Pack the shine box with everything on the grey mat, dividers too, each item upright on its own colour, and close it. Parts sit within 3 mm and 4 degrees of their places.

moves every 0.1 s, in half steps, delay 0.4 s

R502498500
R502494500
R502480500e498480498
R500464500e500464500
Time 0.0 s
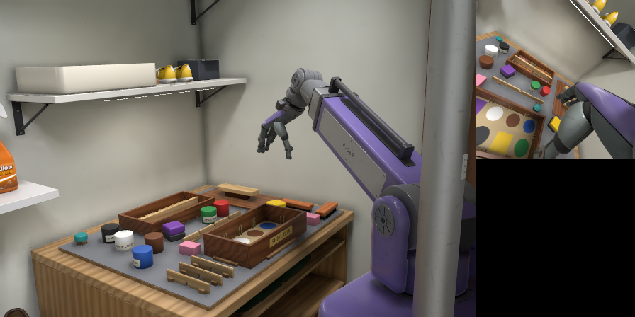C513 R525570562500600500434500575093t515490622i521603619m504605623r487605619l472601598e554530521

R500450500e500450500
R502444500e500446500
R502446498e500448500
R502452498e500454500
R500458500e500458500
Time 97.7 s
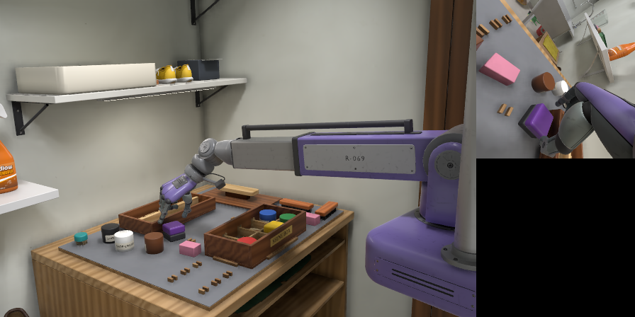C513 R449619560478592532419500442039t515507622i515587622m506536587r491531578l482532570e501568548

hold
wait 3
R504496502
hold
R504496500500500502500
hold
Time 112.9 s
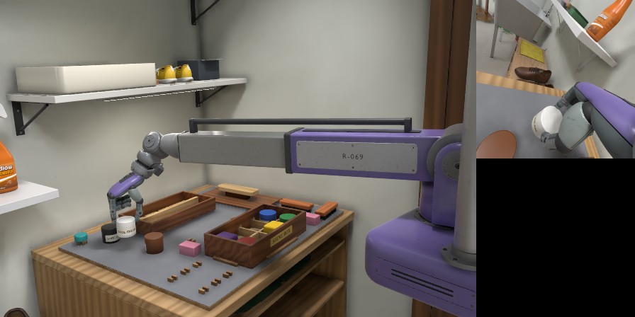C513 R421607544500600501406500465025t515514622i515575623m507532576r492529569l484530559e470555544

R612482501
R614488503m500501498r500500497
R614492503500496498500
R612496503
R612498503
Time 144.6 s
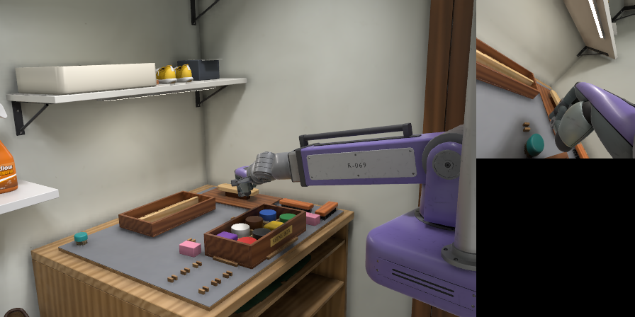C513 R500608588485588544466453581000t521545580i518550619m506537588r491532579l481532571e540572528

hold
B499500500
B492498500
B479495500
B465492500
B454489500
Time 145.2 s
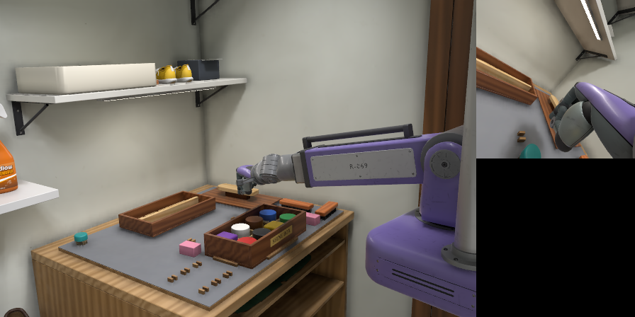C513 R500608590480587545465450579000t521545580i518550619m506537588r491532579l481532571e541573530

B446487500
B444487500
B447488500
B453489500
B463491500
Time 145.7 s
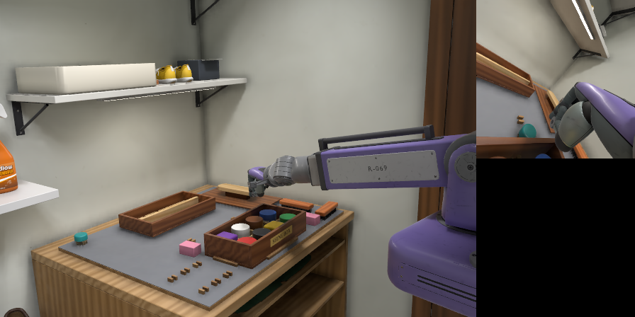C513 R515608580480587546465450579000t521545580i518550619m506537588r491532579l481532571e559573518

B475494500
hold
hold
hold
hold
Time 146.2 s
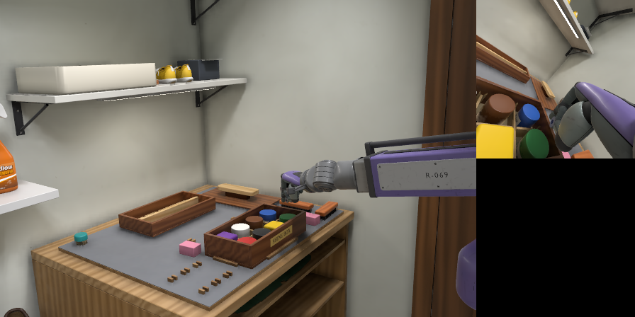C513 R536608565480587546465450579000t521545580i518550619m506537588r491532579l481532571e578573504

hold
hold
hold
R502520498
R504538496
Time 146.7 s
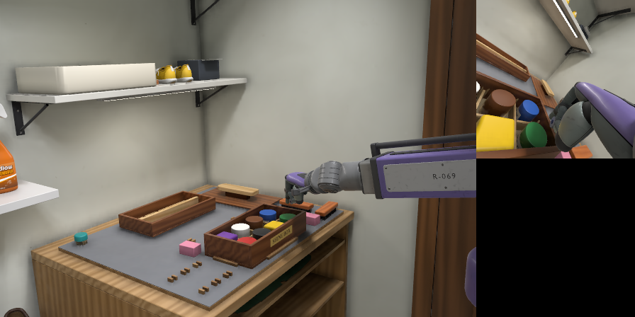C513 R537608564480587546465450579000t521545580i518550619m506537588r491532579l481532571e578573504

R502540496
R502530496
R502522498
R502518500
hold
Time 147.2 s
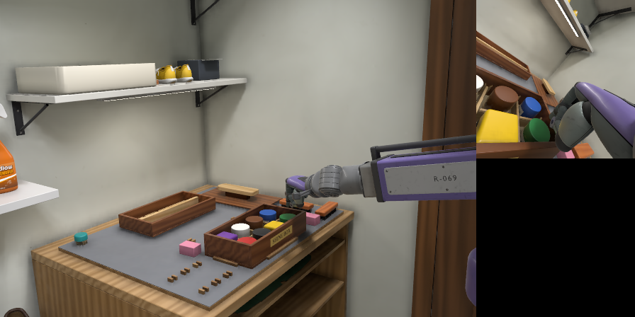C513 R537613564480587546465450579000t521545580i518550619m506537588r491532579l481532571e578578504

R502502500
hold
hold
R502500500
hold
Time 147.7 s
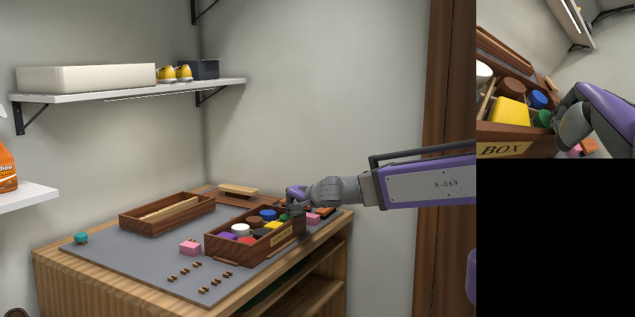C513 R537618564480587546465450579000t522545580i518550619m506537588r491532579l481532571e577581504

hold
R502500502
R500500504
R498500506
R498500508t499500500
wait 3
R500492500i499500500
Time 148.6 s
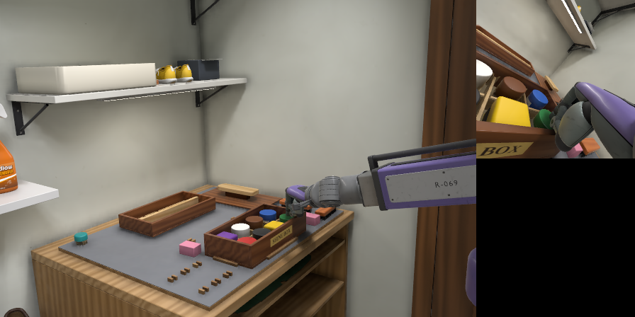C513 R536618564480587545465451580000t521545580i518550619m506537588r491532579l481532571e577581505

R500482500
R502466500
R502454500
R502448500
R502450500
R502468500
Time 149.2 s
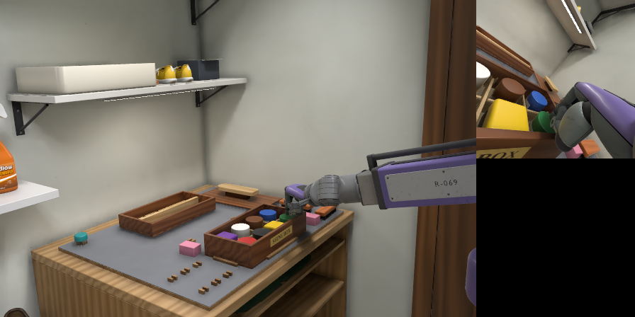C513 R536616565480587545465450579000t521545580i518550619m506537588r491532579l481532571e577579505

hold
hold
R502498500
hold
hold
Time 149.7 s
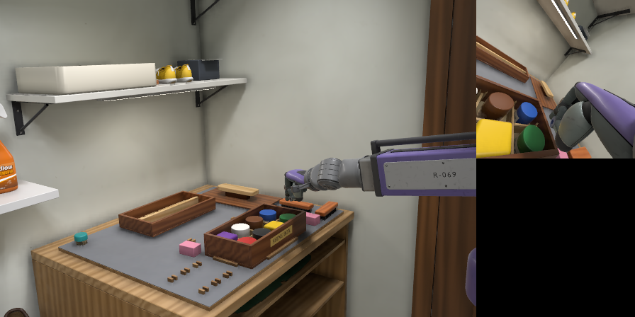C513 R536606565480587545465451580000t521545580i518550619m506537588r491532579l481532571e577571504

hold
R502506500500506502500
R502510498500514502500
R500516496500524500500
R502520496500530500500
R502524496500534500500
R502522496502534500500
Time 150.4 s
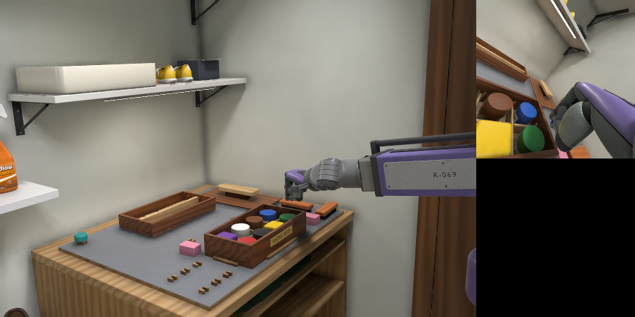C513 R536607565482587546469450581000t521545580i518550619m506537588r491532579l481532571e576572504

R500522494502532500500
R500522496500530500500
R502520498500522498500
R502520498500512498500
R502518500500506500500
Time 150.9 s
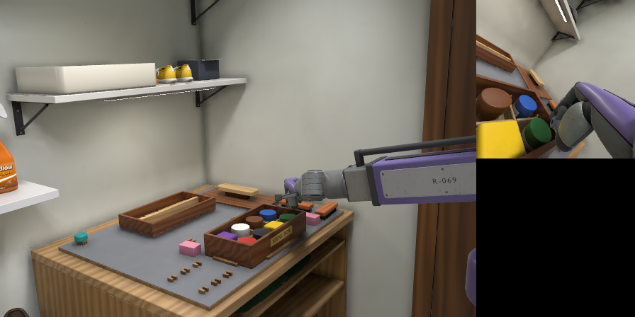C513 R537613564495586550493449586000t521545580i518550619m506537588r491532579l481532571e565578500

R502514500
R502508500498500500500
hold
Ri500499500
hold
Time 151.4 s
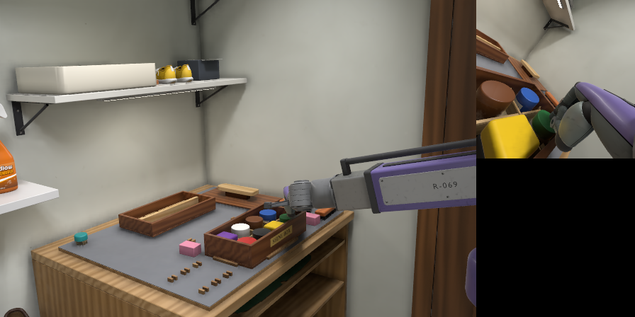C513 R537618563501586551502449586000t521545580i518550619m506537588r491532579l481532571e559582500

hold
R500500502
R498500504
R498500506
R498498506
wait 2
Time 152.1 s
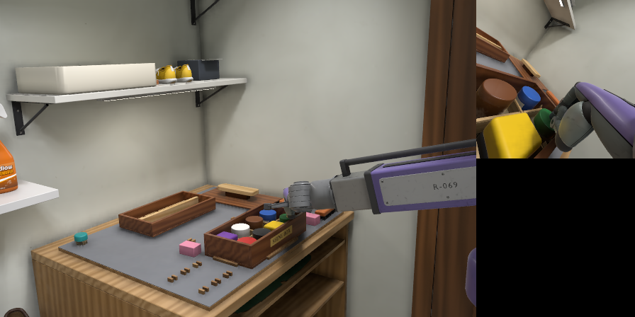C513 R536618563501587550502450587000t521545580i518550619m506537588r491532579l481532571e559582500

hold
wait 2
R502490500498498500500
R502480496494496500500
R504482490484490501500
R505490486476484499500
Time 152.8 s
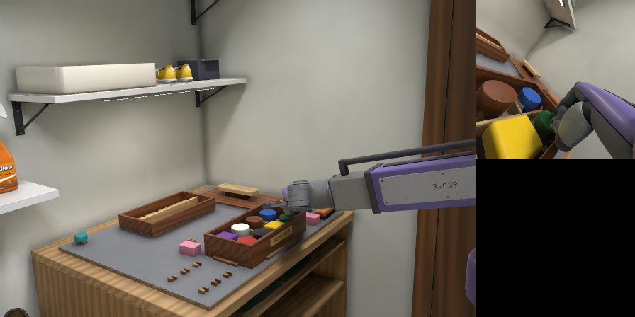C513 R536618564501587550502450587000t521545580i518549619m506537588r491532579l481532571e559582501

R505494482470482497500
R505496480468480497500
R505496480468480497500
R505496480468480495500
R503498484474484495500
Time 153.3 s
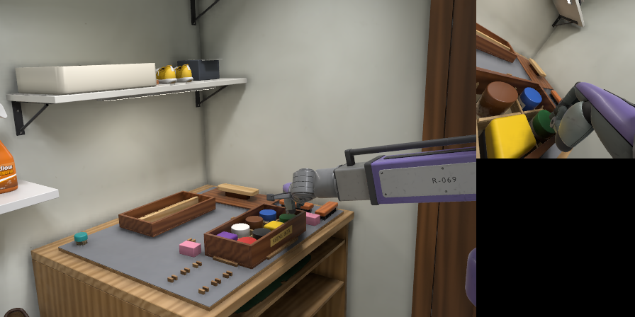C513 R536616561498593536493464593000t521545580i518549619m506537588r491532579l481532571e563574502

R502502488480488497500
R502510494
R502516498496498500500
R502520500
R502516500
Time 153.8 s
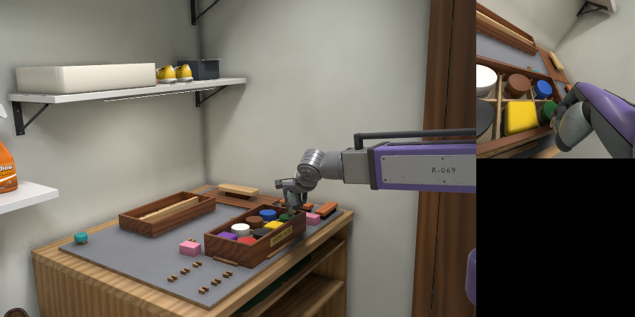C513 R536616555497599512478487597000t521545580i518549619m506537588r491532579l481532571e567566507

R502508500
hold
hold
hold
R500498504
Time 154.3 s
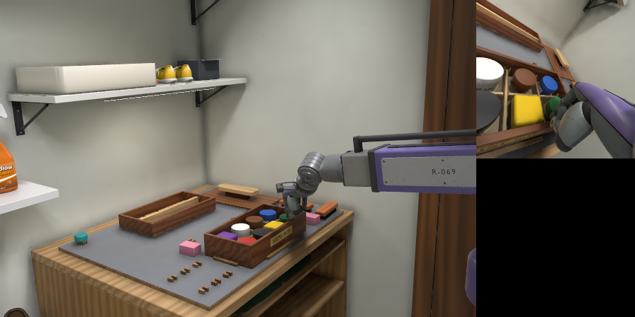C513 R536620555497599510477489597000t521545580i518549619m506537588r491532579l481532571e567569508

R496498506
R494498506
R494498504
hold
hold
hold
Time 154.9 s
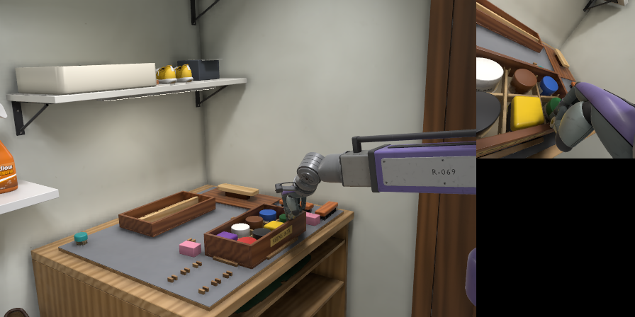C513 R536620556497599510477489597000t521545580i518549619m506537588r491532579l481532571e566569508

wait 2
R502488500
R500476502500498500500
R491476514500496500500
R481486529500494500500
R476494537500492500500
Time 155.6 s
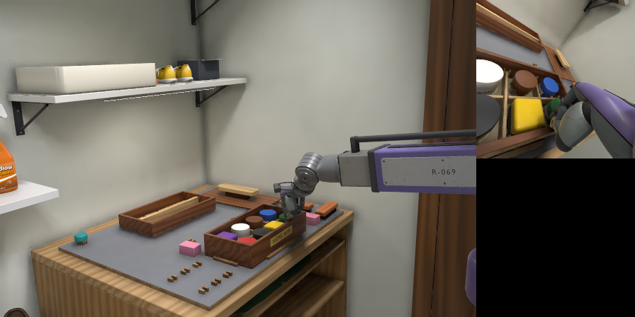C513 R535619556497599510477489597000t521545580i518549619m506537588r491532579l481532571e565569509

R474496539500490500500
R474498537500492500500
R477502533500494500500
R487508521500496502500
R496514508
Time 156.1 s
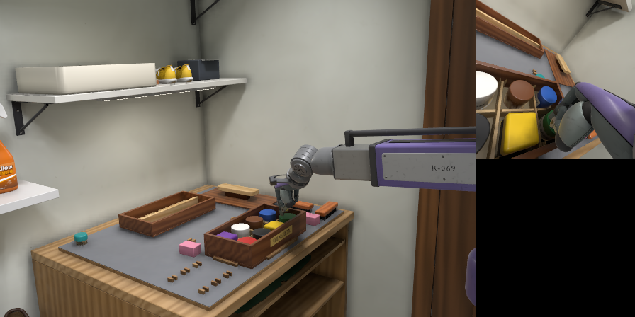C513 R530616563497599510471490595000t521545580i518549619m506537588r491532579l481532571e562566516

R502516500
R502514498
R502508500
R502502500
Ri500501500
